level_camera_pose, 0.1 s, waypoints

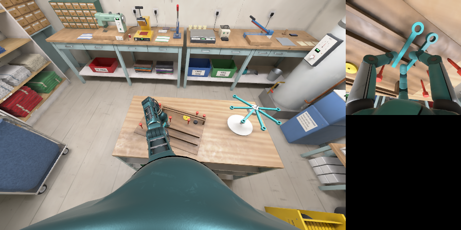R -82 765 439, 0 100 0, -94 0 35, 30, tips 0 -23 152, 20 12 153, -20 12 152. Base. Head 3 55. Camera 1631, 0 82 58, 100 0 0
R479691360500600500406500535030t500500500i500500500m500500500 B500500500 E500500

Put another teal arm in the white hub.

R480692359500600501406500535030i500501500 B500500501 E501500
